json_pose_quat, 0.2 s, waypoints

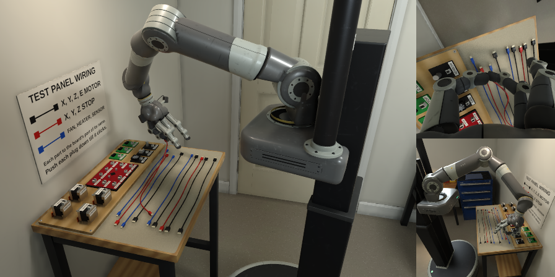R 587 -83 74, -29 -19 -94, -95 17 26, 0, tips 0 -6 154, 30 94 176, 0 12 164, -30 94 176. Base. Camera -155 898 694, 43 -78 -45, -88 -48 -1
{"arm": {"position": [0.587, -0.083, 0.074], "rotation": [0.175, 0.642, -0.746, -0.026], "gripper": 0.000, "thumb": [0.000, -0.006, 0.154], "index": [0.030, 0.094, 0.176], "middle": [0.000, 0.012, 0.164], "ring": [-0.030, 0.094, 0.176]}, "base": [0.000, 0.000, 0.000]}

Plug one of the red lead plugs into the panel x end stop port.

{"arm": {"position": [0.564, -0.104, 0.061], "rotation": [0.233, 0.597, -0.768, -0.009], "thumb": [0.000, 0.006, 0.146], "middle": [0.000, -0.021, 0.137]}}
